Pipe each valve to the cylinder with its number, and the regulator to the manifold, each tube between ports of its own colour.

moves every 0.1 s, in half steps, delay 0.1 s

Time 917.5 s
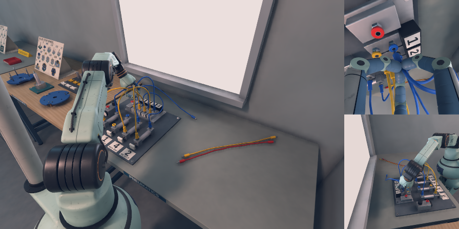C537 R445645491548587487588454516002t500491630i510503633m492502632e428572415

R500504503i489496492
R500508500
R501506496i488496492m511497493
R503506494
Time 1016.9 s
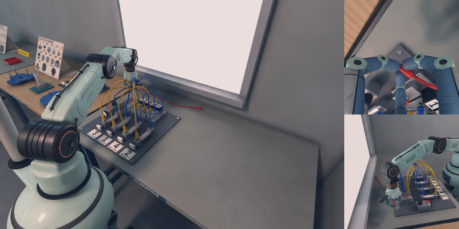C537 R426653526485599506591517461009t500488629i511504631m487505631e423575438

R488524522515512528500
R488526519515514525500
R486524517512512522500
R488522516512510522500
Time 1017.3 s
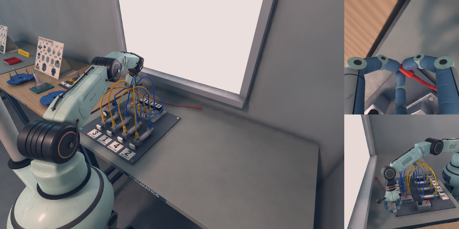C537 R423658531466592519581538456009t500488629i511504631m487505631e428578437

R486528520510510518500
R481534526509506511500
R477538525506502505500
R478532518
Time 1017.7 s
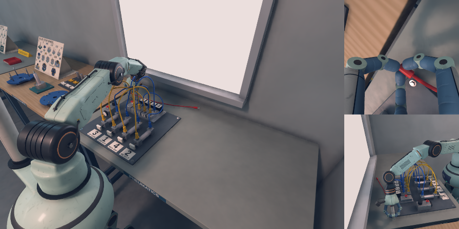C537 R419664536456586528572552454009t500488629i511504631m487505631e429584438

R486522509
R496512504
R500506500i494499496m506499496
R500502500i499500500m501500500
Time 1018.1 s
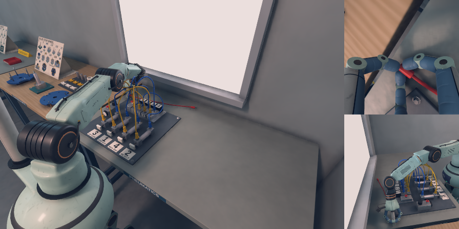C537 R416670539456585529572553454009t500488629i511504631m487505631e428591439

Rt500498500i502501500m498501500
Rt500495500i504502500m496502500
Rt500492501i508506500m493505500
Rt500493502i507507501m493506501
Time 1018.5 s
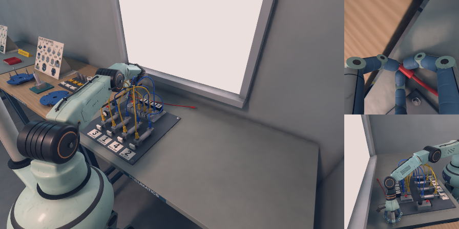C537 R416670538456585529572553454013t500485630i513505632m486505631e428591439

Rt500495502m494507501
Rm495506502
Rt500498501m497506502
Ri501503501m497505502
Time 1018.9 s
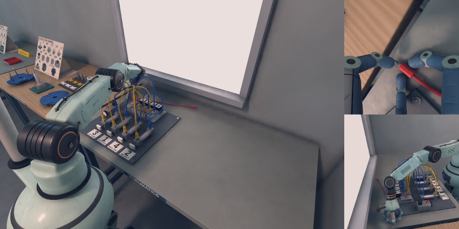C537 R416669539456585529572553454029t500478632i519510632m479511631e428591439

R504498498
R508484494m498505502
R524468484
R549458469i500499500m501499500
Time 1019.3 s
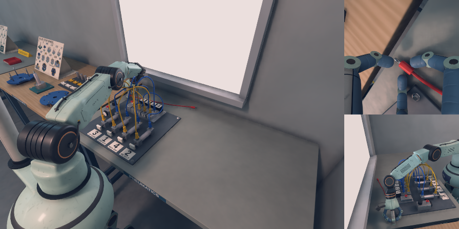C537 R417667538456585529572553454033t500477632i520513633m478515633e428589439

R550464467m502497500
R526482481499500501500m502496499
R504498496
hold
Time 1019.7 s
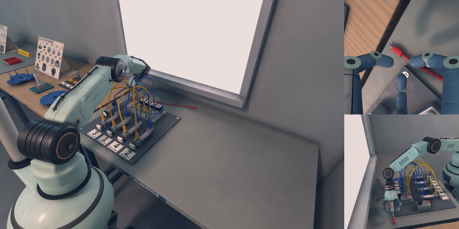C537 R425661532455585529571553454031t500477632i520512633m479512633e433577436

hold
R478516515501494501500m501500500
R460532528503490503500
R464542524501492501500
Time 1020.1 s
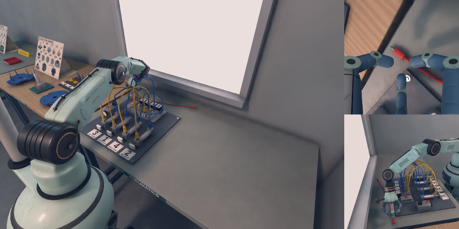C537 R422664534454584528572554456030t500477632i520512633m480512632e432581437

R483538512t500504500i496497500m504498500
R494526503
R499520501t500504500i495497500m504500501
R501516501t500504500i495498500m504502502
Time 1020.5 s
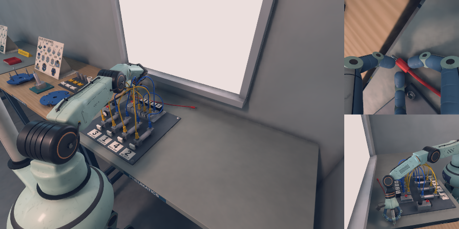C537 R418669537453584527573554458021t500480632i517509633m484505631e430593439

R503516500i495498500m504503502
Rt500501500i496498500m505503501
Rt500499500i500501500m506502501
Rm506502501
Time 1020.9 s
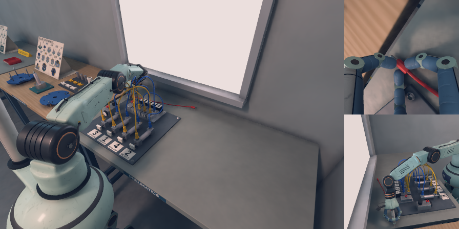C537 R418670537453584527573554458015t500482632i513506633m487502632e429593439

R501512501t500502499i497500498m503504499
R501506501t500504498i494499497m505503497
R501498501i494499498
R501486501t500503499m506502497
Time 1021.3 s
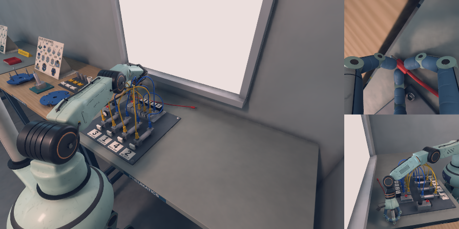C537 R418670537453584527573554458013t500483631i513506632m487502632e429593439

R503474500i494498497m507501496
R501462499t500502500i493497496
R500456500i492497495m508499495
R500472500t500502499m508498494
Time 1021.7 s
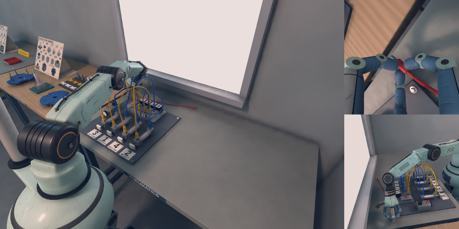C537 R418663537453584527573554458011t500486630i513506632m487504632e430588438

R500490500i491497495m509498494
R500500500t500502499i490497494m510497493
Ri489497493m511497492
Rm512497492
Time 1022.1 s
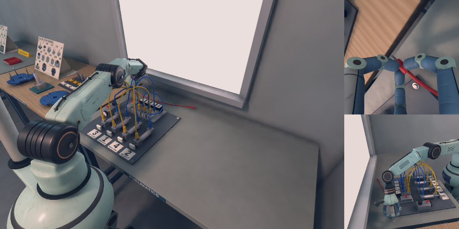C537 R418661537453584527573554458010t500487629i512505632m487503632e430586438

R501492496497500497500i488496493
R504476487491500486500m513497491
R505462480485498475500i488497492
R505460480484494471500
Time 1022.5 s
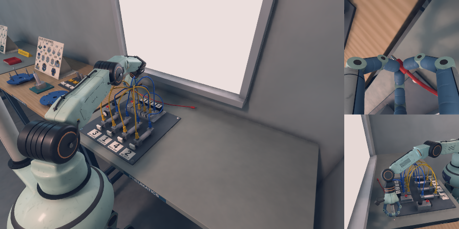C537 R419658535459588523576548456009t500488629i512505632m487503632e429582438

R505462480483490468500
R505468480482490467500
R506468479483490468500
R505470477485488467500
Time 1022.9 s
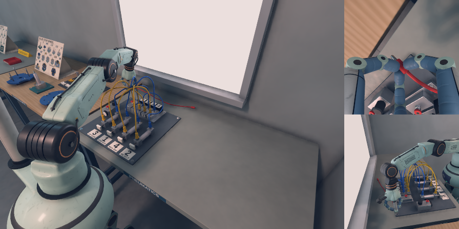C537 R421650530480597510588523457009t500488629i512505632m487503632e423579438

R505470474485488467500t500500501i488498492
R506474473485490467500
R508476471486488465500
R506478470488488466500
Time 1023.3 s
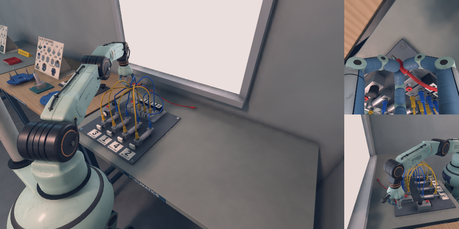C537 R423644524504600499593496464009t500488629i512505632m487503632e416576439

R506480467488488466500i487498491
R507484466488488464500
R507490466489490465500m514498491
R507494466490490466500m514498490
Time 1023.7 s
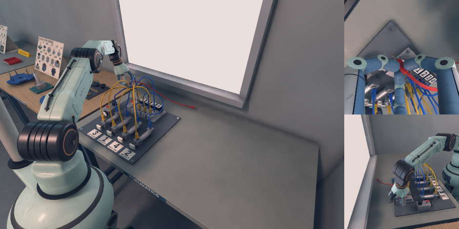C537 R426640517530595492591469474010t500488629i511507632m487503632e409568437

R510496466490490466500m515499490
R509496464490490466500t500500502
R507498466492490468500
R509498470495490470500m515500490
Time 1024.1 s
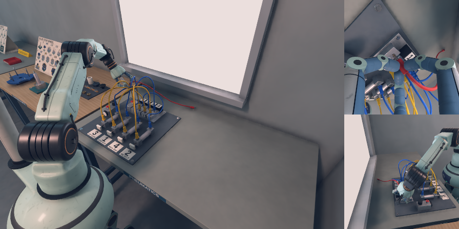C537 R429639509553584489582445484010t500488629i511507632m487503633e404560434

R508502471495490473500i489495491
R508502474495492476500
R509506473498492482500
R513516466498492490500
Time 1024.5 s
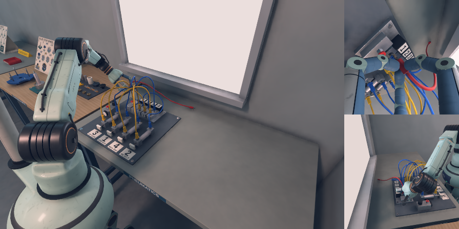C537 R431639503569572491571430491010t500487630i511507632m487503633e400556432

R516524460498494496500
R516534463
R512530476
R505518489
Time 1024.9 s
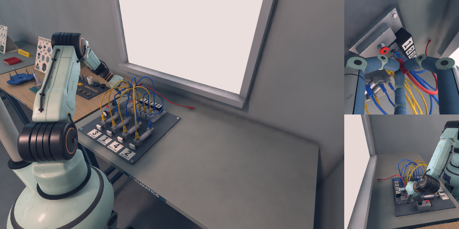C537 R435645496572569494569428494010t500487630i511507632m487503633e401551430

hold
Rm515500490
hold
hold
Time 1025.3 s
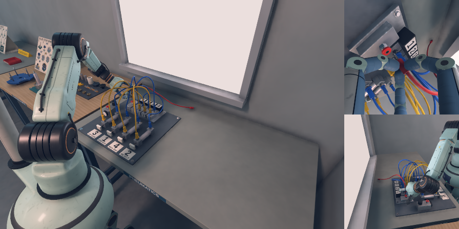C537 R435646495572569493569428494010t500487630i511507632m487504633e401551430

hold
hold
Ri488495491
hold
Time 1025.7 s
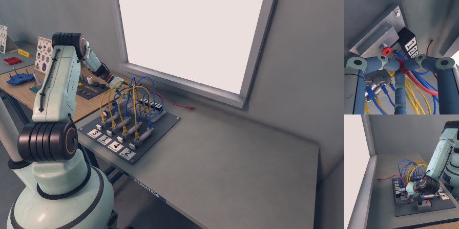C537 R435646495572569493569428494010t500487630i511507632m487504633e401551430

R500502500500498503500
R497508497495500509500t500500501
R496510496491500513500
R497508497493500510500
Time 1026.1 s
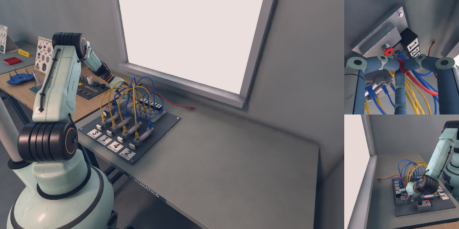C537 R434647494569572492572431496010t500487631i512507632m487504633e402551430

hold
hold
hold
hold
